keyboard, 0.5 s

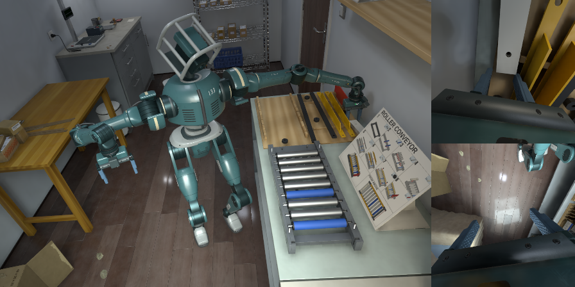R -479 770 855, 0 100 0, 93 0 37, 110. L 642 937 1333, 6 100 0, -100 6 2, 46. Base. Camera 972, -7 61 79, 99 12 0

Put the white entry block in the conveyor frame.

L> a1 f2 s17 x1
